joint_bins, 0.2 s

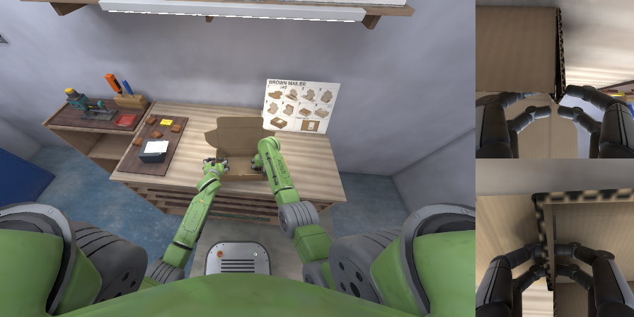R joints -9 -8 59 39 28 -95 -53, 539 -122 1, 19 1 -98, -1 100 0, 0, tips 19 -9 127, 18 5 127, -18 6 131, -18 -8 131. L joints -19 -32 39 88 -9 -53 -48, 528 117 73, 82 1 -58, -1 100 0, 32, tips 18 22 131, 18 -26 131, -18 -12 130, -18 12 131. Torso joints 737. Base. Head 0 57. Camera 77 11 776, 56 -1 -83, 0 -100 1

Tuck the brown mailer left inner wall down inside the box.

128 128 128 128 128 128 128 0 128 128 128 128 128 128 128 128 128 128 128 128 128 128 128 128 128 128 127 60 128 128 128 128 127 128 128 130 128 128 126 128 128 128 128 128 128 128
